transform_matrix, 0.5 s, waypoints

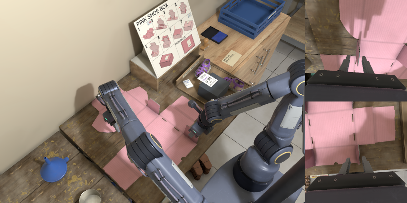R 348 -95 87, 26 0 -97, 0 -100 0, 36. L 603 106 88, -17 0 -98, 0 -100 0, 36. Base. Camera 81 467 1124, 40 -43 -81, -73 -68 0
right matrix: 0.965 0.002 0.261 0.348 0.002 -1.000 0.003 -0.095 0.261 -0.002 -0.965 0.087; gripper: 0.036
left matrix: 0.985 0.001 -0.173 0.603 0.002 -1.000 0.003 0.106 -0.173 -0.003 -0.985 0.088; gripper: 0.036
base: 0.000 0.000 0.000

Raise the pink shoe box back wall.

right matrix: 0.966 0.002 0.260 0.359 0.001 -1.000 0.003 -0.097 0.260 -0.002 -0.966 0.047; gripper: 0.000
left matrix: 0.985 0.002 -0.170 0.596 0.002 -1.000 -0.003 0.105 -0.170 0.003 -0.985 0.049; gripper: 0.000
